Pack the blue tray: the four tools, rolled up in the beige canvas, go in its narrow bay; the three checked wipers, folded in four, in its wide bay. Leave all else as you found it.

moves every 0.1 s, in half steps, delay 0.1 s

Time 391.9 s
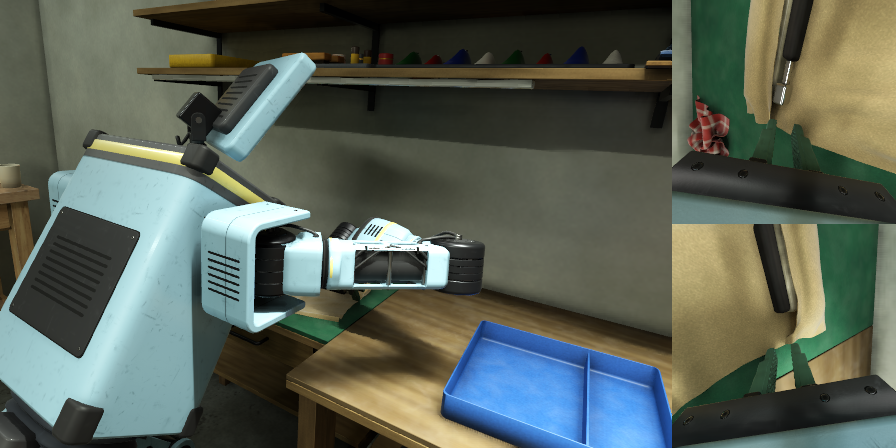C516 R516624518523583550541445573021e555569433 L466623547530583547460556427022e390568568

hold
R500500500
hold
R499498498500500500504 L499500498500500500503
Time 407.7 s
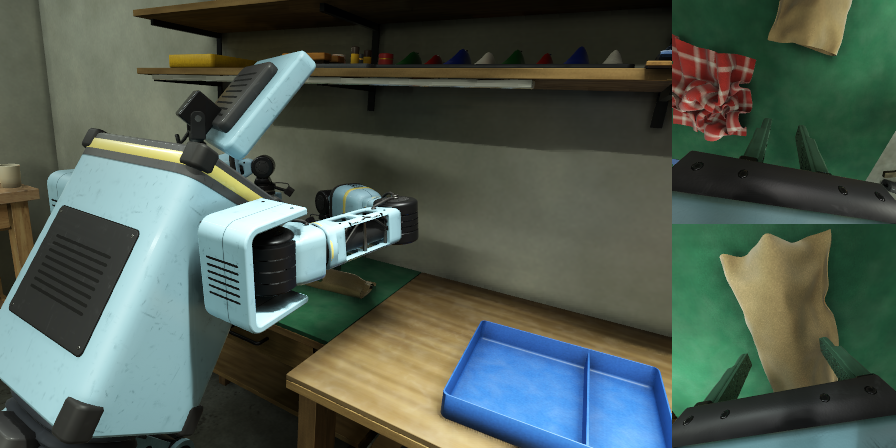C516 R495624545500600500549500587095e532562477 L445605582508600495451500413034e366564571

R500524500e499508503
R500512500500500500500
hold
hold
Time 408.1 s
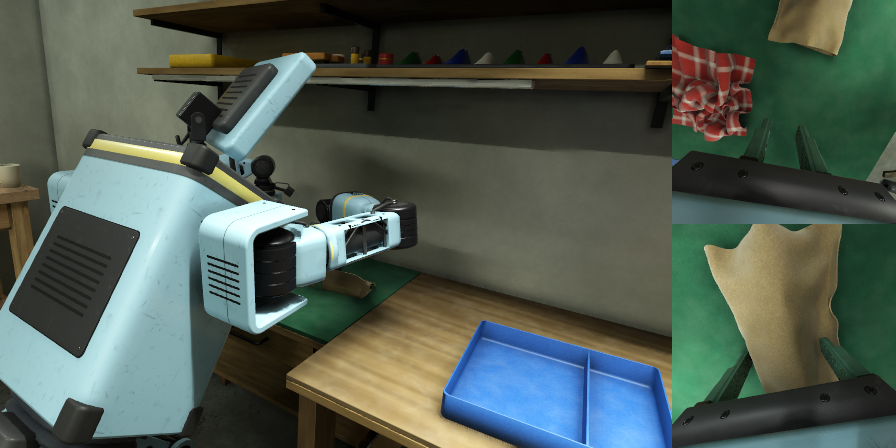C516 R495628545499600500549500587095e532563478 L445605582508600495451500413034e366564571

hold
hold
hold
R498500496500500500488
R497500493500500500474
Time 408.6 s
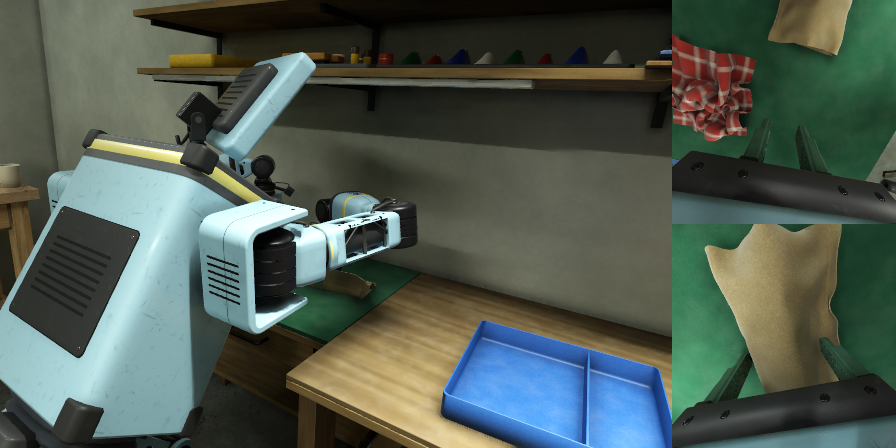C516 R495628545500600500549500587089e532563477 L445605582508600495451500413034e366564571

R497500493
R497500493
hold
R497500499
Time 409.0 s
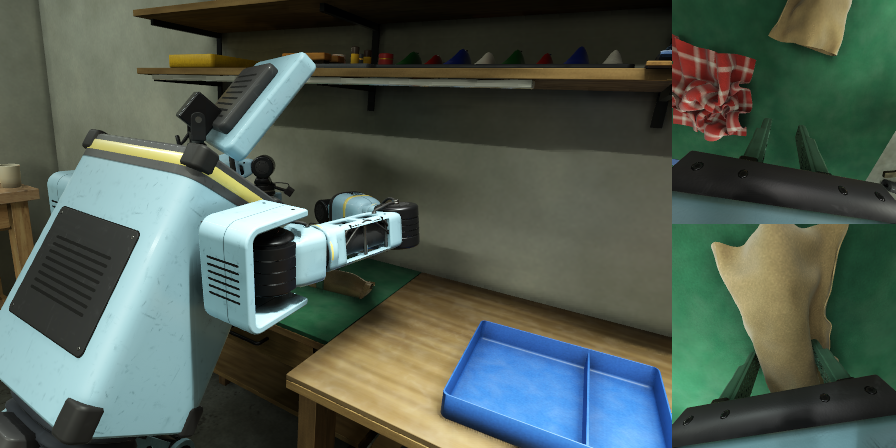C516 R494628543500600500549500587069e533563477 L445605582508600495451500413034e366564571

R497500499500500500490
R499500498500500500490
R500500500500500500490
R500500500500500500490
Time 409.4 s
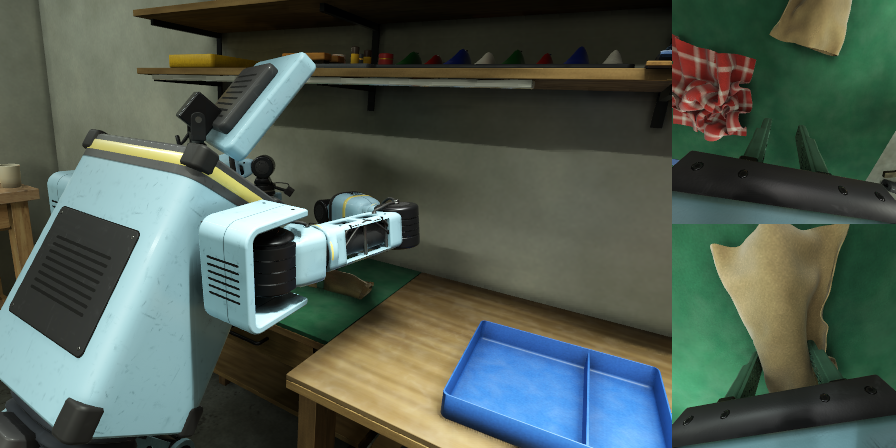C516 R494628543500600500549500587059e533563477 L445605582508600495451500413034e366564571

R500500500500500500490
R500500500500500500490
R500500500500500500490
R498502496498500501490
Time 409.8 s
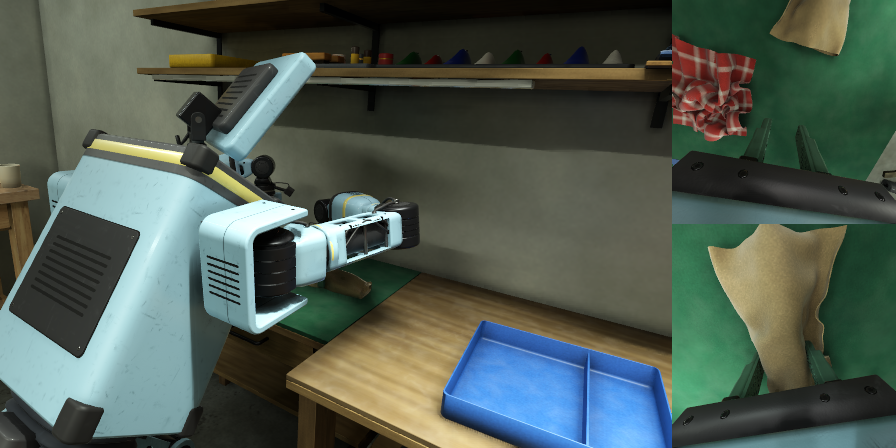C516 R494628544501600502549498587054e533562476 L445605582508600495451500413034e366564571

R498504496494500502490
R496502495494498502490
R497500497497500503490
R497498499498500501490
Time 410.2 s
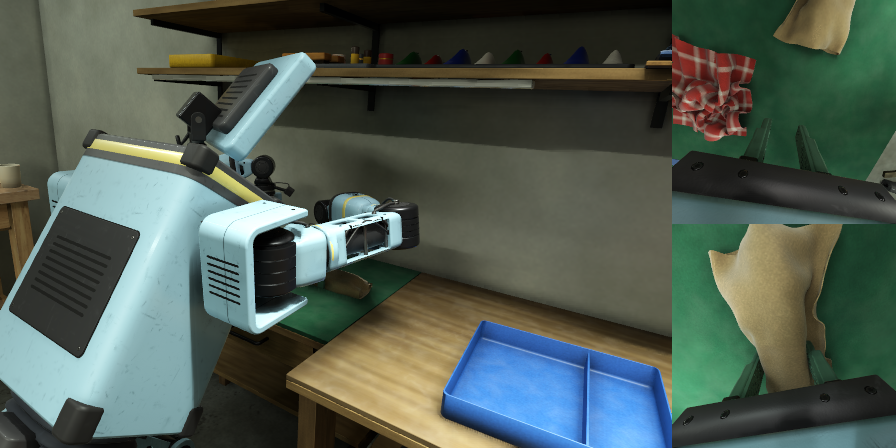C516 R494628543500600500549500587053e533563477 L445605582508600495451500413034e366564571

R500498500498500501500
hold
hold
R500498500
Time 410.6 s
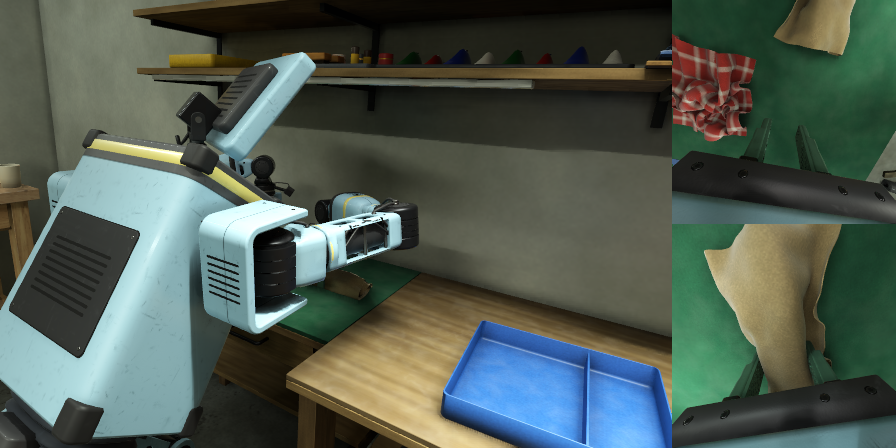C516 R494628543499600500549500587053e533563477 L445605582508600495451500413034e366564571

hold
hold
hold
hold
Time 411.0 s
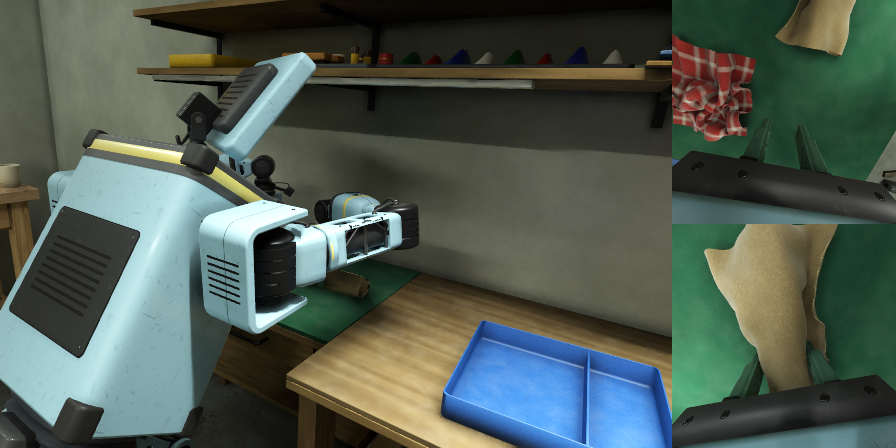C516 R494628543499600500549501587053e533563477 L445605582508600495451500413034e366564571

hold
hold
hold
hold
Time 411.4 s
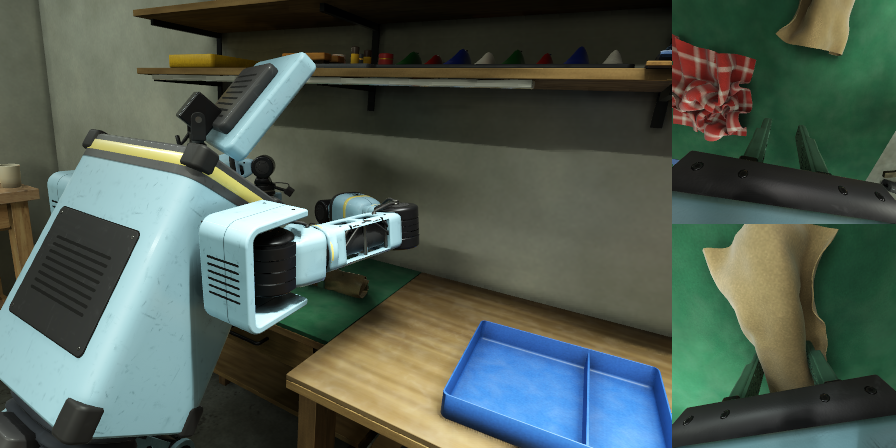C516 R494628543500600500548500588053e533563477 L445605582508600495451500413034e366564571

R500480500
R500462500
R505446496
R511444489500502500500
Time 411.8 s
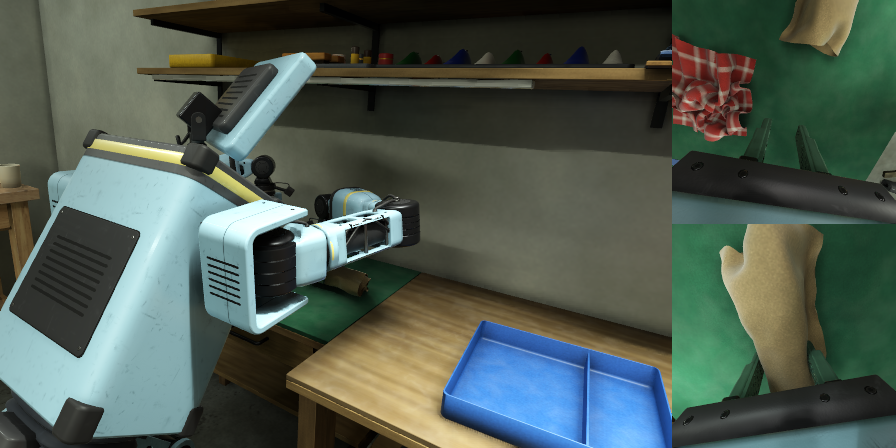C516 R495621543499600499548501588053e533560476 L445605582508600495451500413034e366564571

R522446480502508499500e517466478
R531452470502514499500e526470465
R535460464500514500500e528478462
R535466464500514500500e524480464
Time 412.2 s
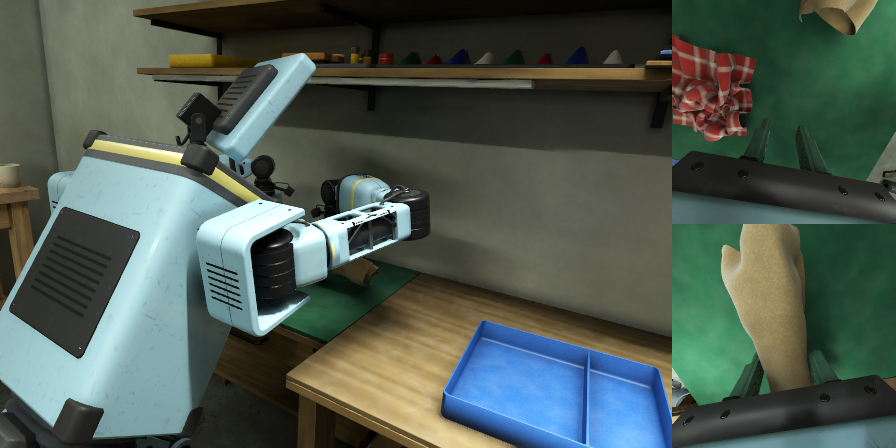C516 R501611537500600500555500583053e539554469 L445605582508600495451500413034e366565571

R532470469500512500500
R528476473497510499500
R522476480500508500500
R513484486500506500500
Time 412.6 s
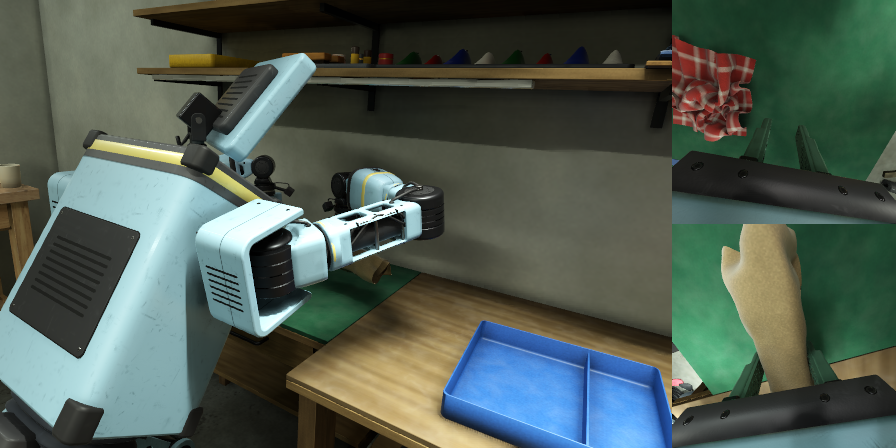C516 R507606531500600500562500579053e543551462 L445605582508600495451500413034e366565571

R508490494
hold
hold
R500500500
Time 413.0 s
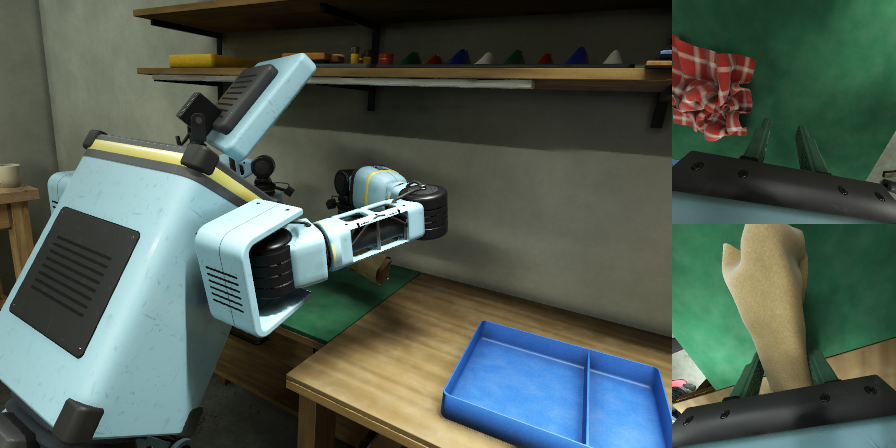C516 R508605530500600500563500578053e543551461 L445605582508600495451500413034e366565571

hold
hold
hold
hold
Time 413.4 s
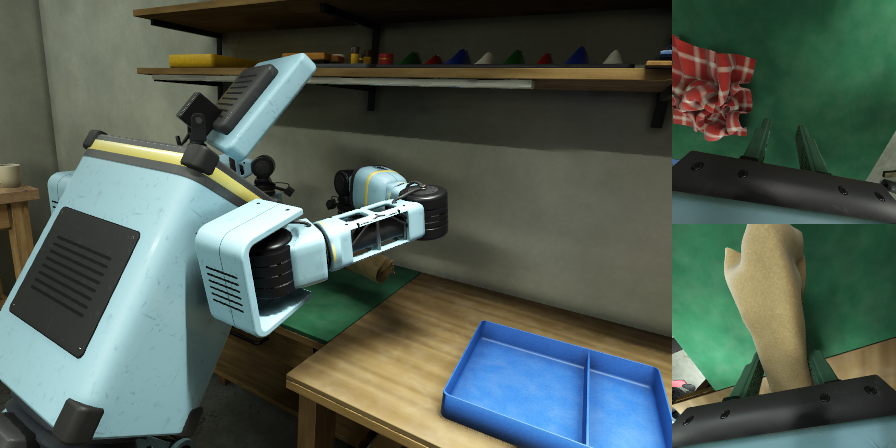C516 R508605530500600500563500578053e543551461 L445605582508600495451500413034e366565571

hold
hold
hold
hold
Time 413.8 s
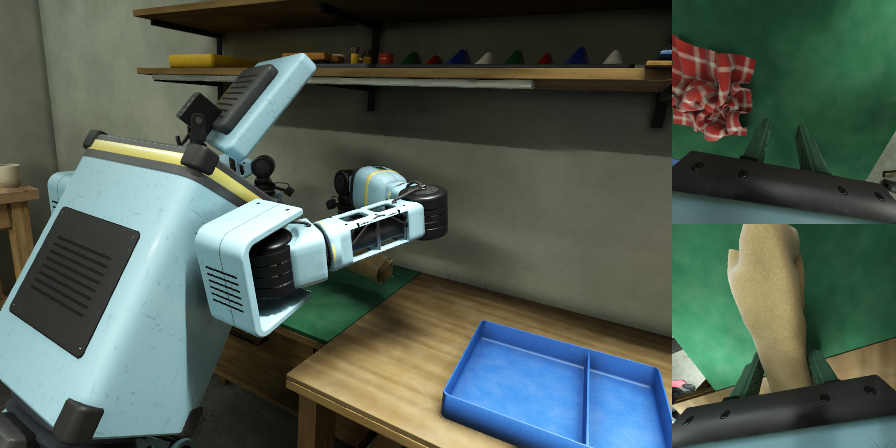C516 R508605530500600500563500578053e543551461 L445605582508600495451500413034e366565571

hold
hold
hold
hold
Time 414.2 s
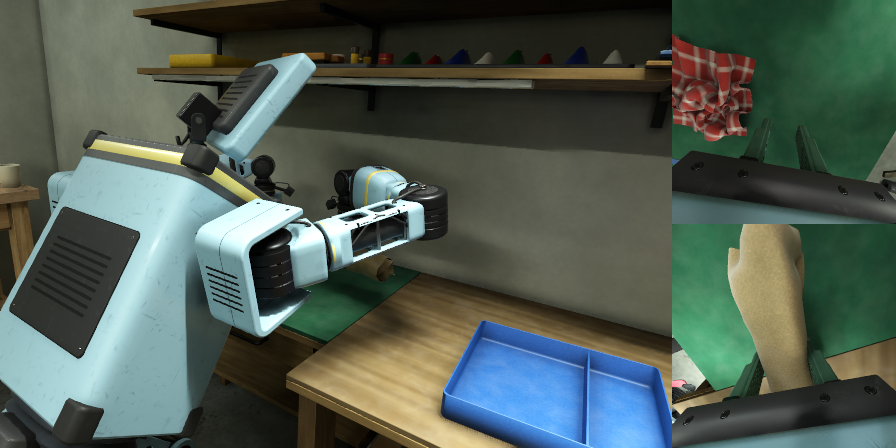C516 R508605530500600500563500578053e543551461 L445605582508600495451500413034e366565571

hold
hold
hold
hold
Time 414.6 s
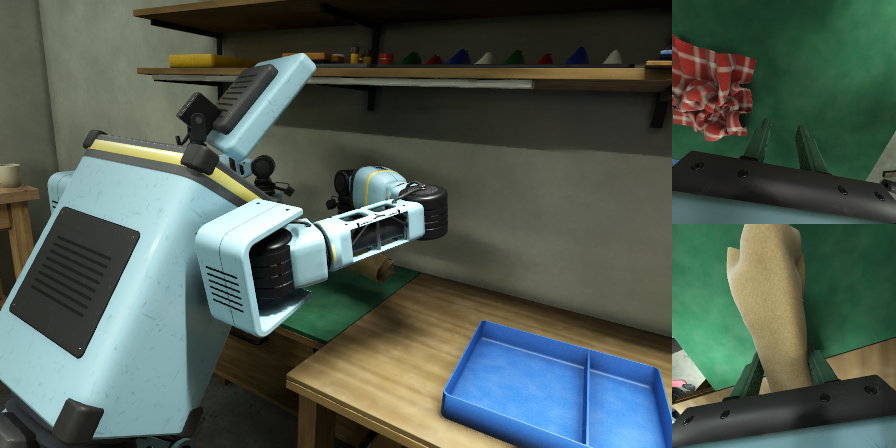C516 R508605530500600500563500578052e543551461 L445605582508600495451500413034e366565571

hold
hold
hold
hold
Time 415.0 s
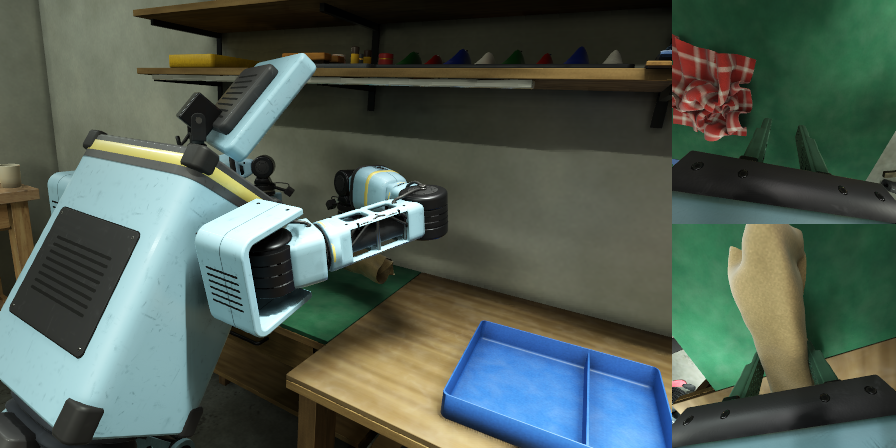C516 R508605530500600500563500578052e543551461 L445605582508600495451500413034e366565571

hold
R502498499
R509496490500504500500
R520496481500508500500
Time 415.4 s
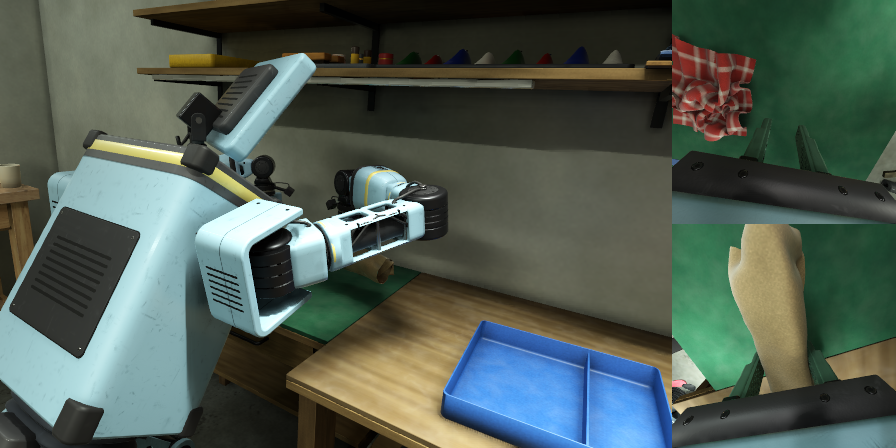C516 R508605529500600500564500577052e544551460 L445605582508600495451500413034e366565571

R529494470500510500500
R535494466500512500500
R543494458500514500500e522494449
R549492451500516500500
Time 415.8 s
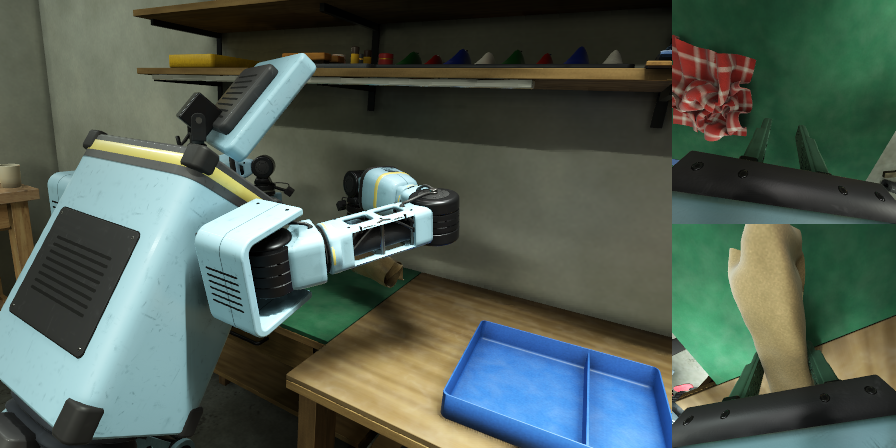C516 R516604521500600500571500571053e548551451 L445605582508600495451500413034e366565571

R557490444500520500500
R563490439498522501500
R567490433498522501500
R566490431500524500500e516500415
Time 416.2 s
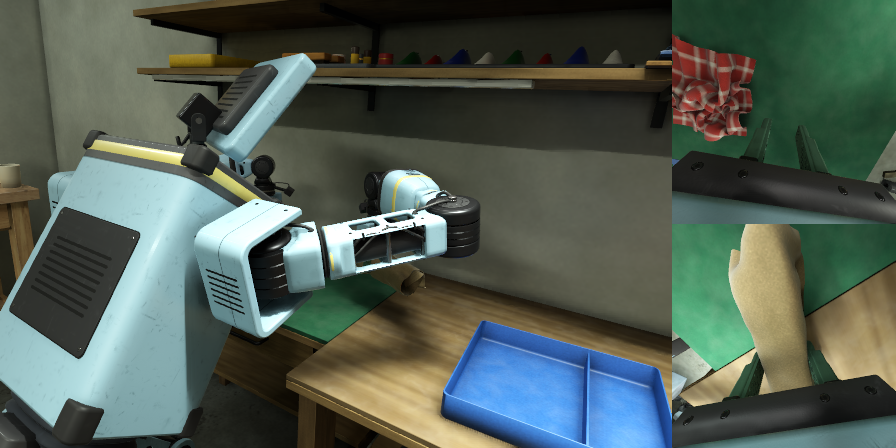C516 R530602508500600500581500559053e554552434 L445605582508600495451500413034e366565571

R568490430500524500500
R571490431498524501500
R569492432498524501500
R568492430499524498500
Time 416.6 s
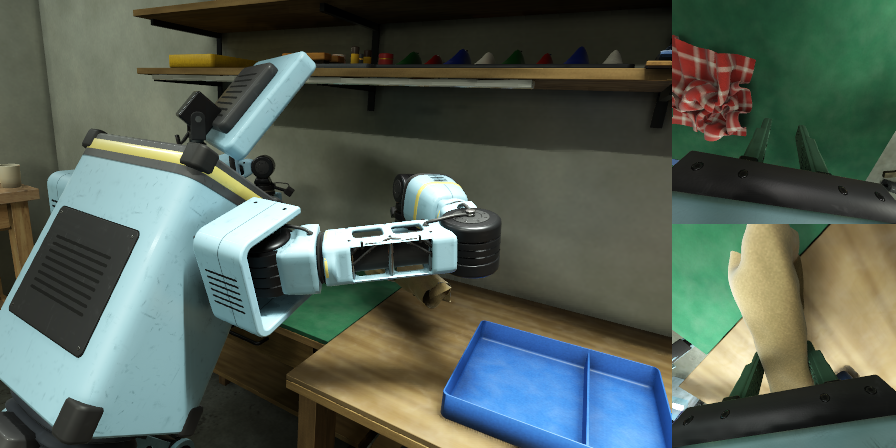C516 R545600493500600500591500542053e555554416 L445605582508600495451500413034e366564571

R566494429499526498500
R567496426500526500500
R567496428500528500500
R565498427500528500500
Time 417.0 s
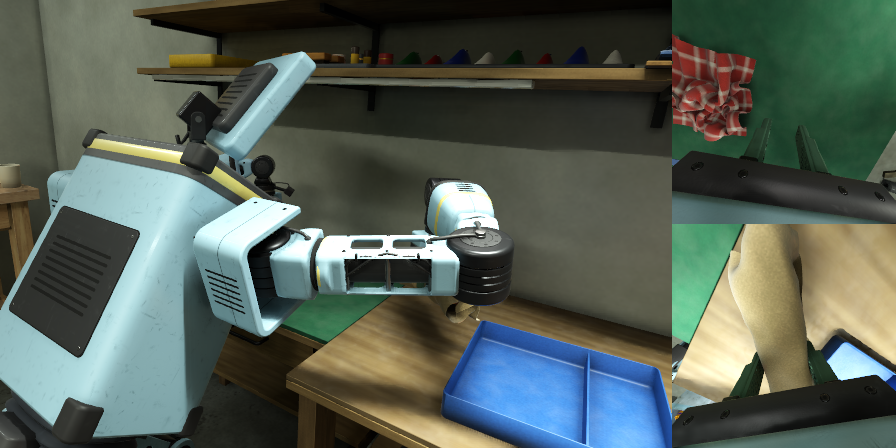C516 R560599477500600500597500523053e554558400 L445605582508600495451500413034e366564571

R565500427500528500500
R564502425497530499500
R564502425497530499500
R564502425500530500500
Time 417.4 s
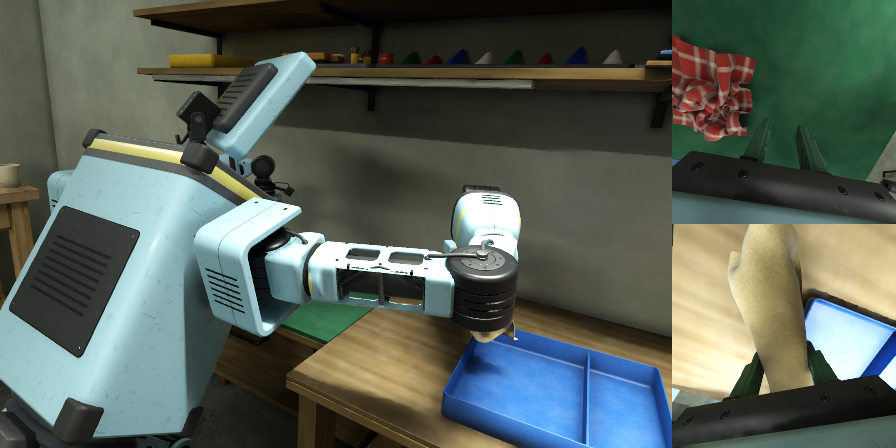C516 R575600460500600500600500501053e550561389 L445605582508600495451500413034e366564571

R564502425500530500500
R562502426500528500500
R564500425499528498500
R565502427499528498500
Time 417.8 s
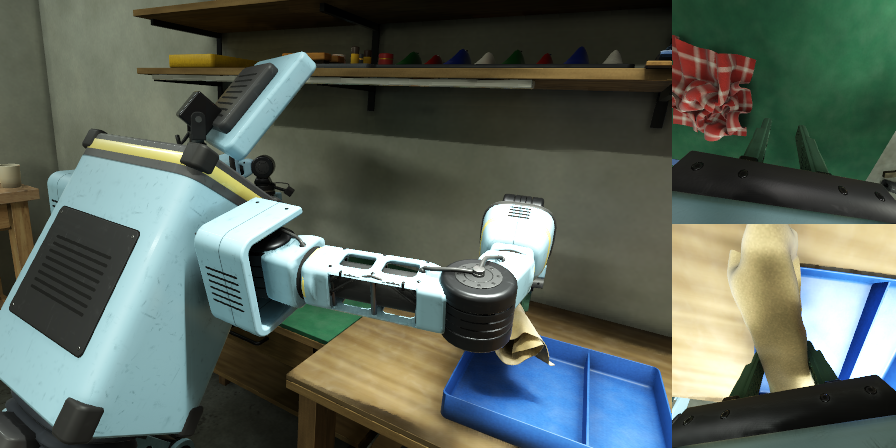C516 R589601444500600500598500478053e547564381 L445605582508600495451500413034e366564571

R566504429500528500500
R564506430500528500500
R562510437499524498500
R563518443499518498500
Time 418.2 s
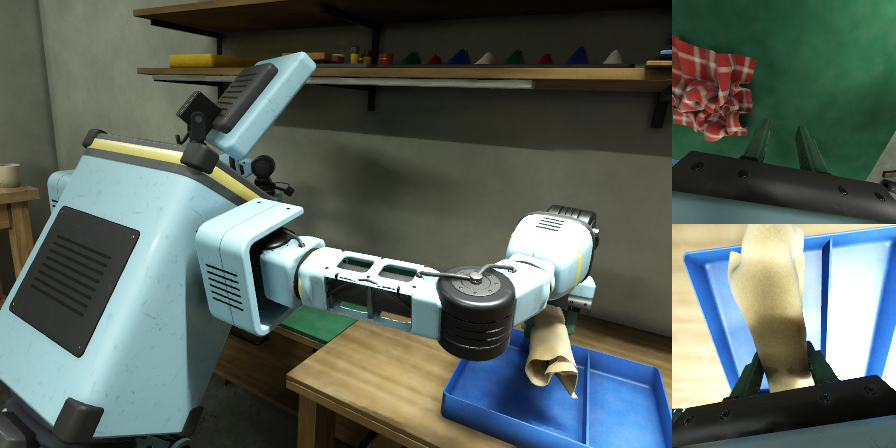C516 R603603428500600500591500459053e546564379 L445605582508600495451500413034e366564571

R561522450499512498500
R557526456499508498500
R550532464499504498500
R544536471499504498500
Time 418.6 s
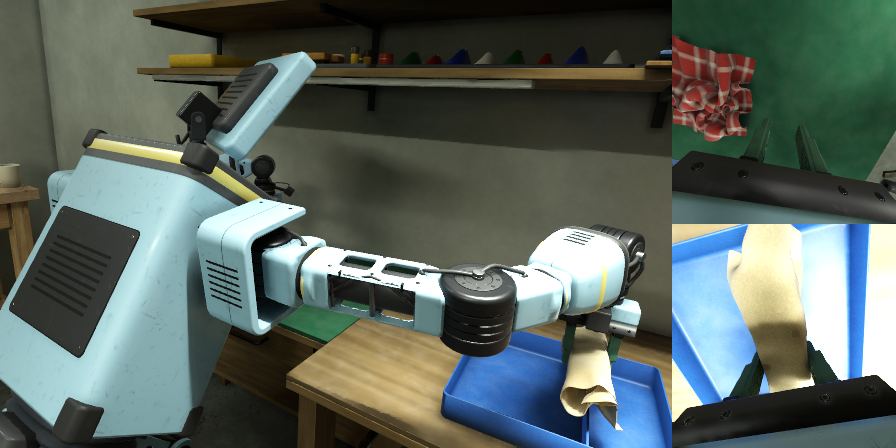C516 R616609418500600500588500452053e548564382 L445605582508600495451500413034e366564571

R536538478
R532538482e511496526 Le501500502
R534530483e516496532
R534518483e517498541
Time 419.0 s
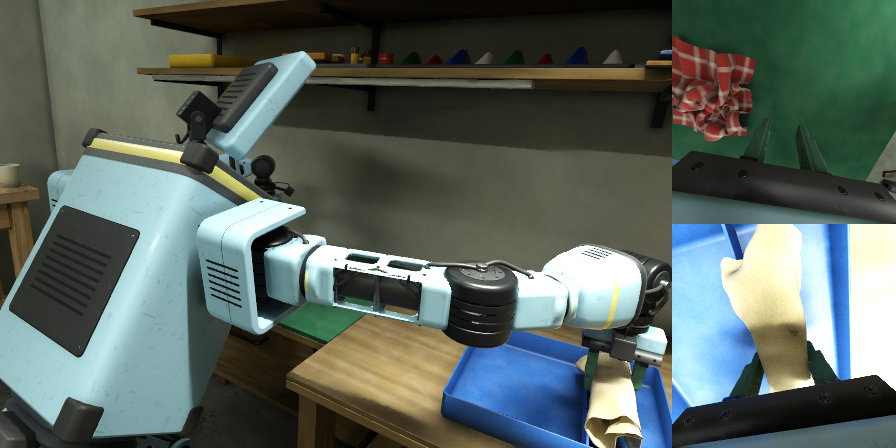C516 R624617413500600500587500451053e550564388 L445605582508600495451500413034e366564571

R527520486e516500537
R521524489e514502533
R516526491e511506526
R511524495e507508521
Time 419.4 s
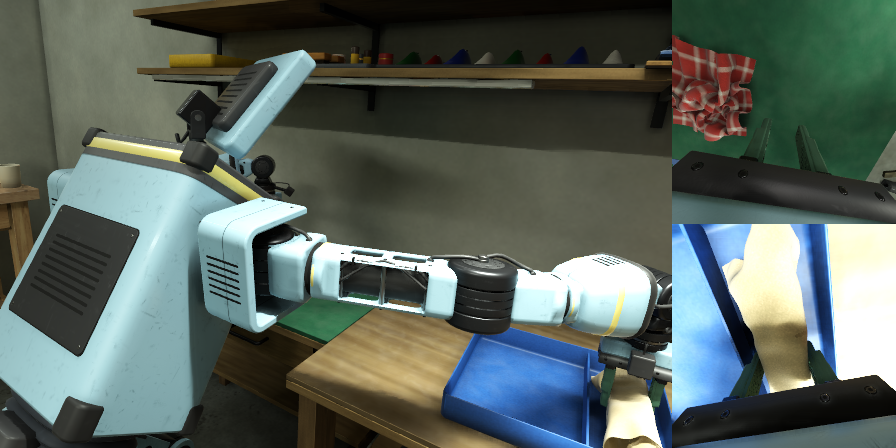C516 R629623410500600500587500451053e553565395 L445605582508600495451500413034e366564571

R508518499e508506518
R504516498498500501500
hold
hold
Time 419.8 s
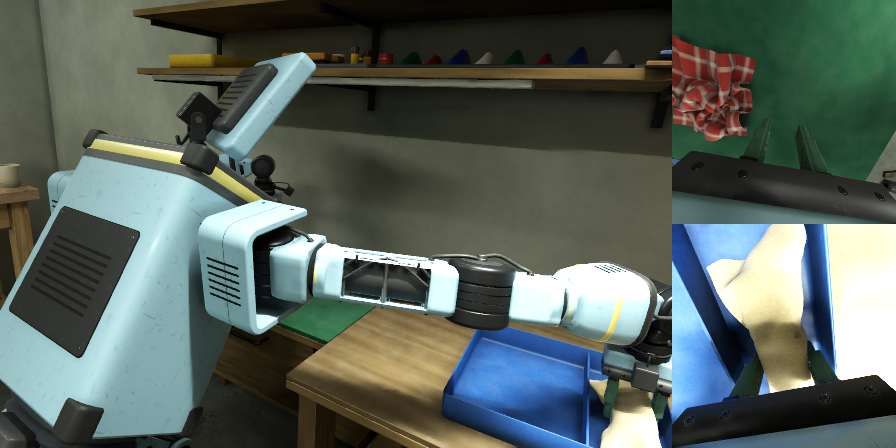C516 R630627410500600500587499451053e554566398 L445605582508600496451500413034e366565571

hold
hold
R498500501
hold
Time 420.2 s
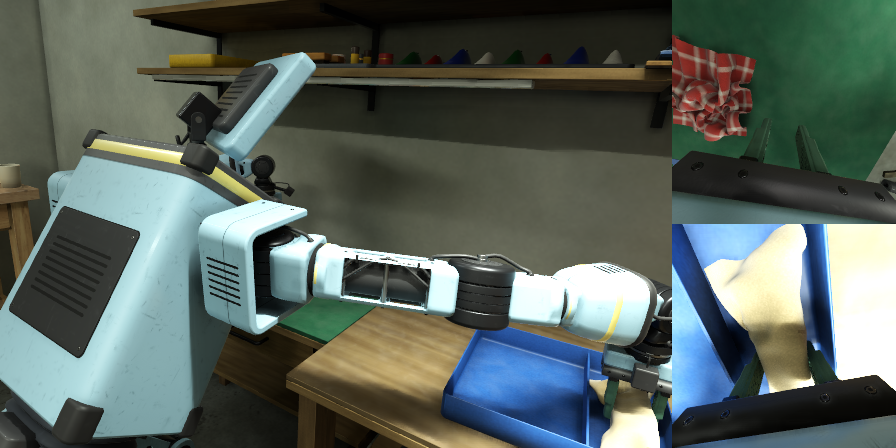C516 R630627410500600500587499451053e554566398 L445605582508600495451500413034e366565571

hold
hold
hold
hold
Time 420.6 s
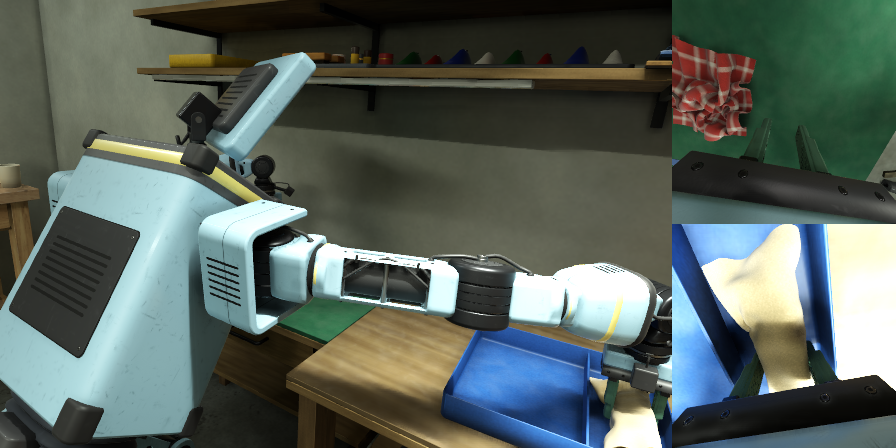C516 R630627410501600499587499451052e553566398 L445605582508600495451500413034e366565571

hold
hold
hold
hold
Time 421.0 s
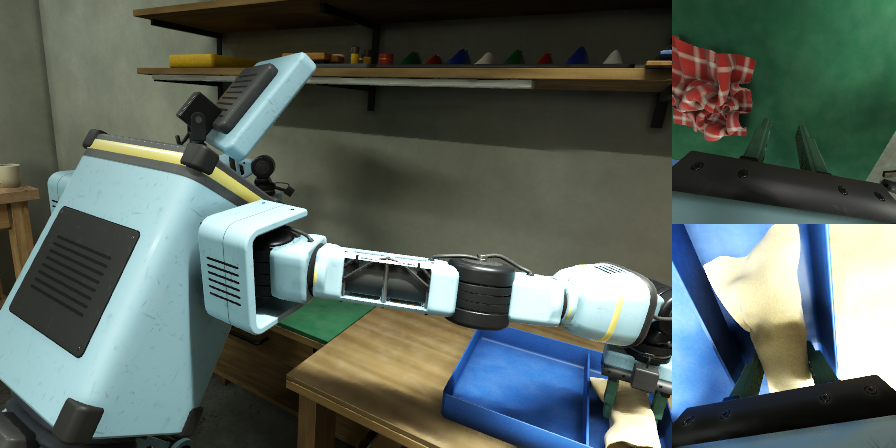C516 R630627410500600499587499451053e554566398 L445605582508600495451500413034e366565571

hold
hold
hold
hold
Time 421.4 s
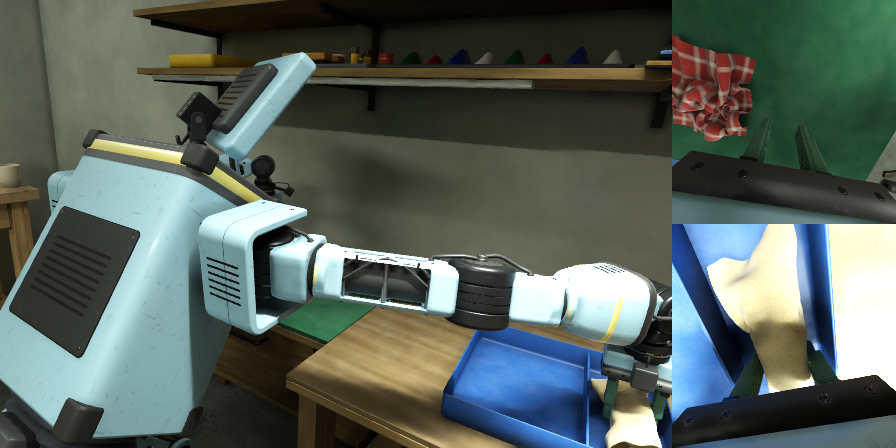C516 R630627410501600499587499451053e554566398 L445605582508600495451500413034e366565571

hold
hold
hold
R498502501500500500514
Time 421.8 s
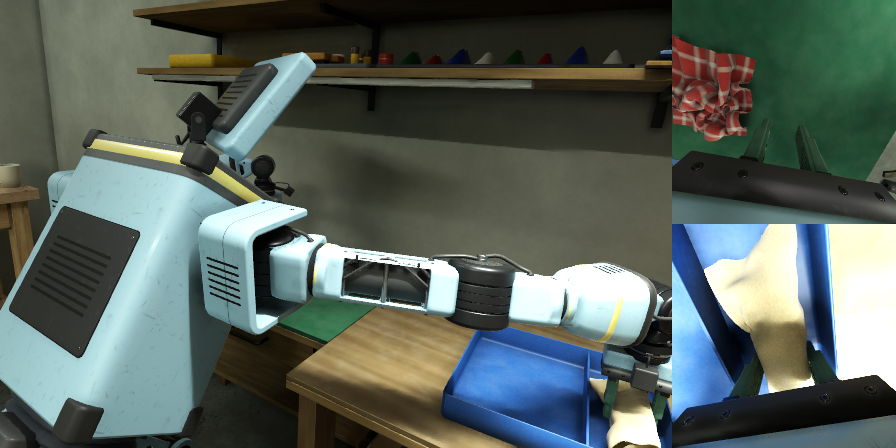C516 R630627410500600500587500451052e554566398 L445605582508600495451500413034e366565571

R496502502
hold
hold
hold
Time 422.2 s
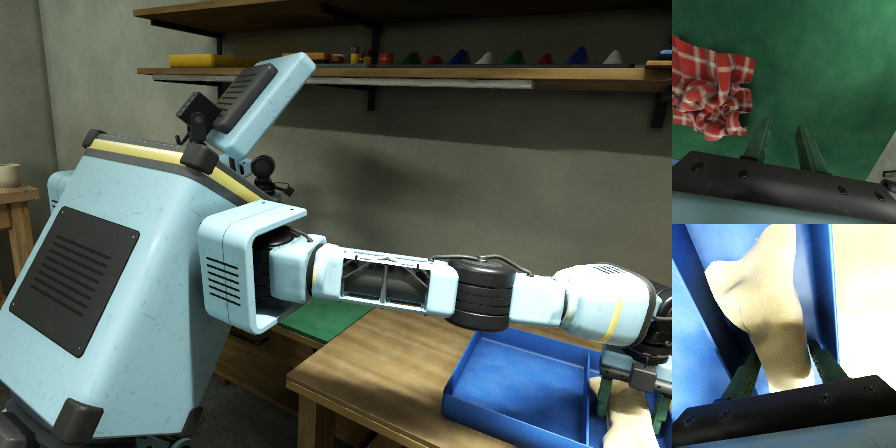C516 R630627410500600500587500451067e553566397 L445605582508600495451500413034e366565571

hold
hold
hold
hold
R500482500
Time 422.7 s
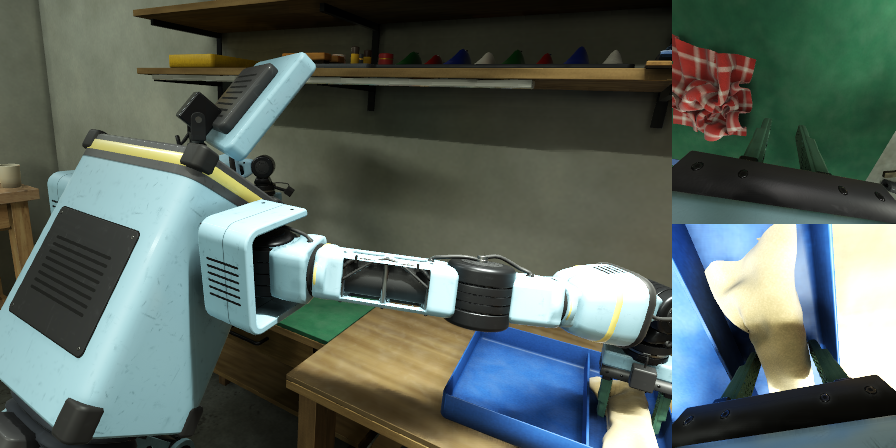C516 R630627410500600500587500451067e553566397 L445605582508600495451500413034e366565571

R500462500
R498448501
R497440503
R493436509500498500500
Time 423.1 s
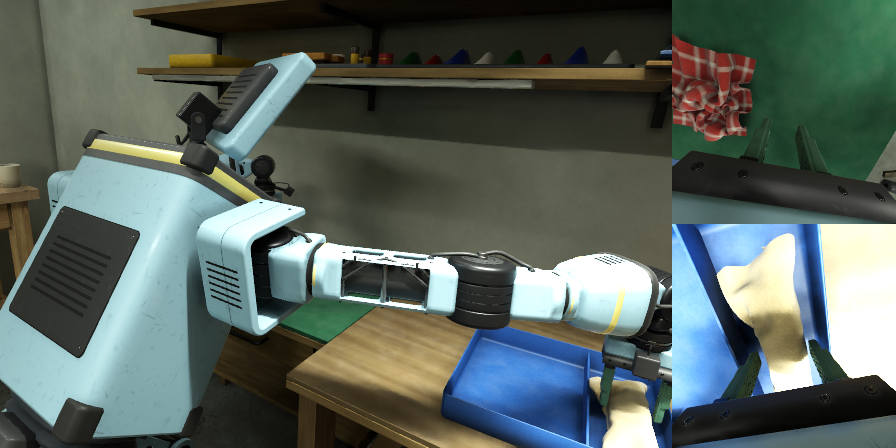C516 R629618410500600500587500451067e553563396 L445605582508600495451500413034e366565571

R485440517500496500497
R478446525501492502500
R472452531501490502496
R471454534500490500500
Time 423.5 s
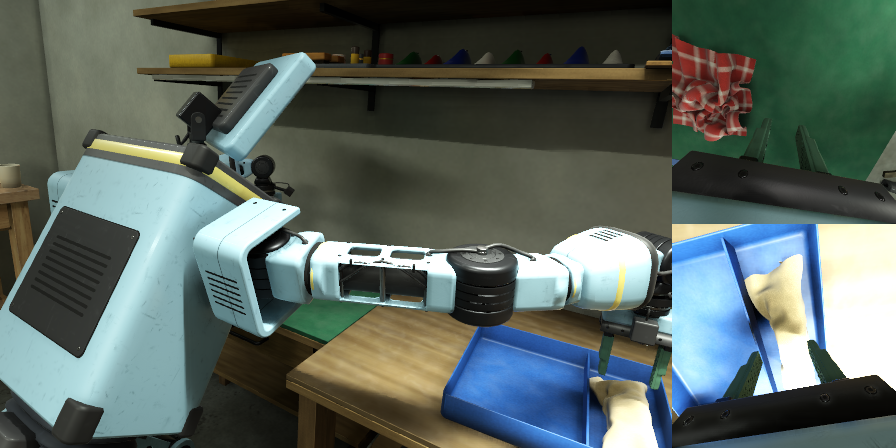C516 R626605414500600500590500456062e552560392 L445605582508600495451500413034e366565571

R472458531500490500500
R475464528501492502500
R480468524501492502500
R484476518
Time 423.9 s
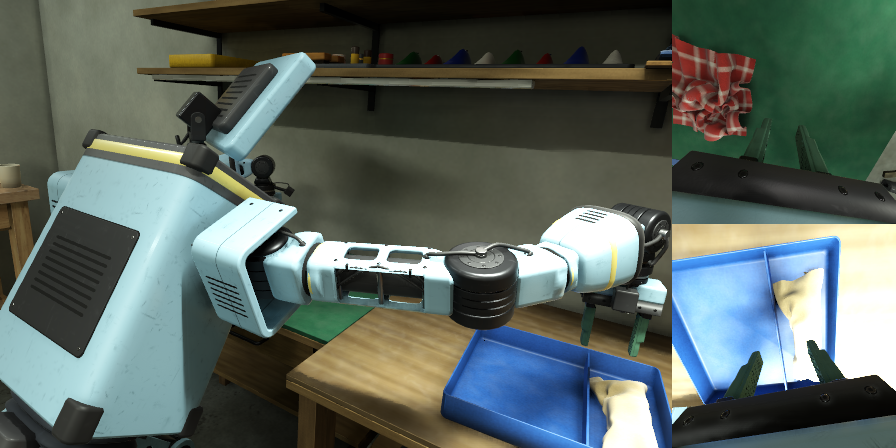C516 R620596421500600500592500462062e551559390 L445605582508600495451500413034e366565571

R488484514500496500497
R492492508500498500497
hold
R500500500
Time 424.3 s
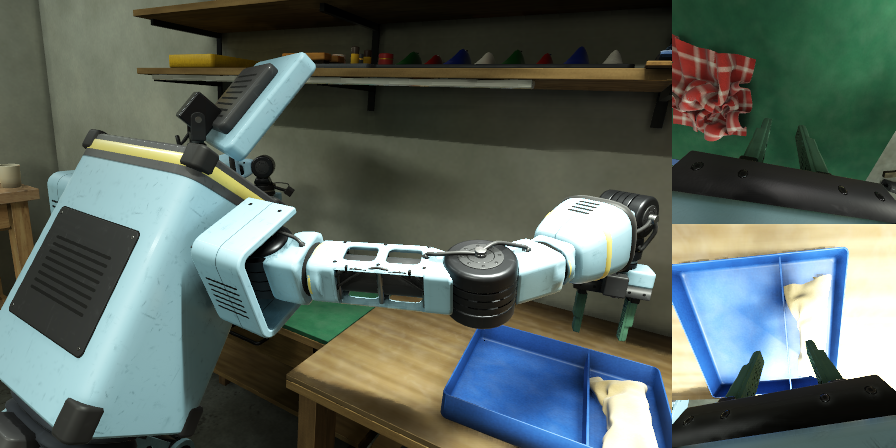C516 R617592423500600500593500464059e551559390 L445605582508600495451500413034e366565571

hold
hold
hold
R489502515500494500500 L504500498
R474502535500490500497 L508502499
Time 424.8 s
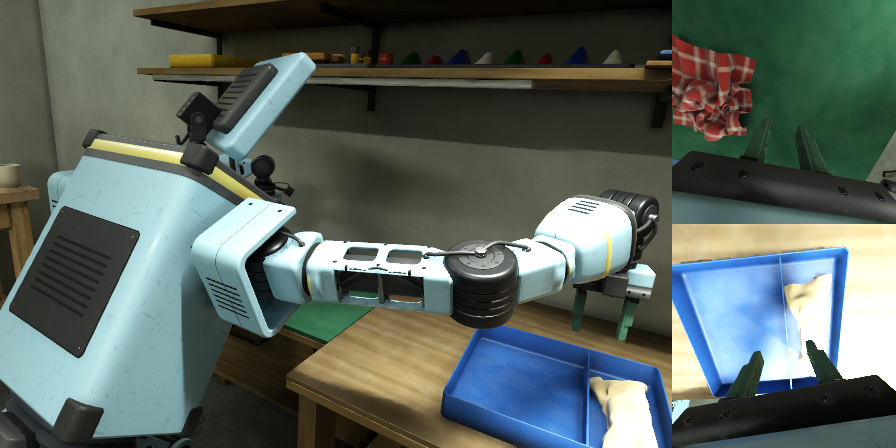C516 R616593425500600500594500466059e551559390 L446605582508600495451500413034e367565571

R461502551500486500500 L511502500
R450502567501480502500 L514502498
R441502577501476502500e500494504 L516502497
R437502583501476502495 L518504497
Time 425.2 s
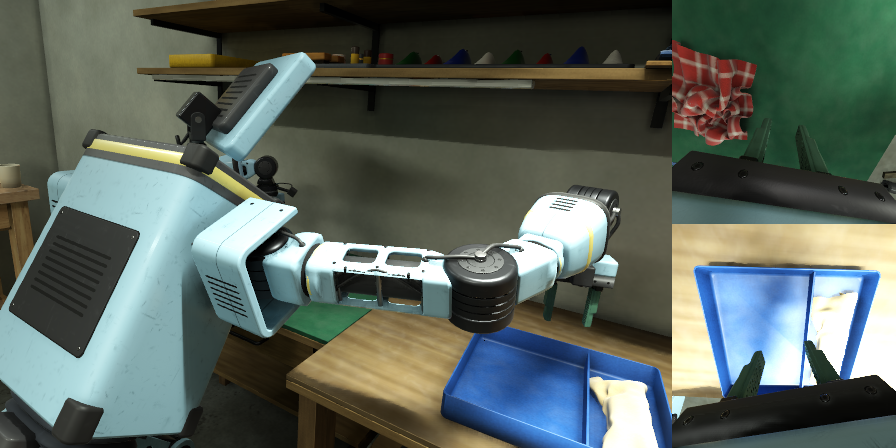C516 R606593439500600500598500479056e550559389 L449605581508600495451500413034e370565571

R434502586501474502500 L518504497
R434504584500474500500 L518504497
R434502584500474500500 L518502497
R433502587501474502495 L520502496
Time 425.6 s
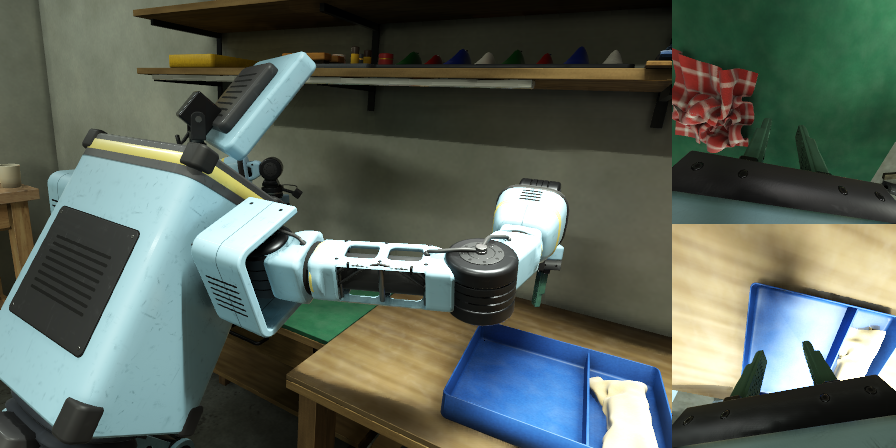C516 R591594457500600499600500499051e552558393 L453606580508600495451500413034e374565571

R434502586501476502500e509482542 L521502498e519492499
R435504584501476502500e509476546 L519502499
R435502584500474500500e508482551 L518502497
R434504584500474500495e508490555 L518504497
